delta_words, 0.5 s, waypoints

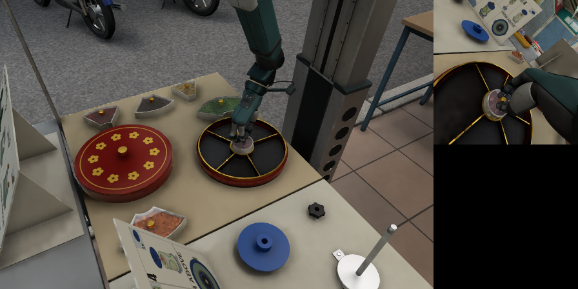R 82 636 673, 0 100 -2, -67 -1 -75, 7, tips 15 35 124, 24 55 125, 7 58 125. Base. Camera 701, 0 70 71, 100 -1 0

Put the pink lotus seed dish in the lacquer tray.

R down 11 tipaway 0 close 7t502512496i498493497m500495498
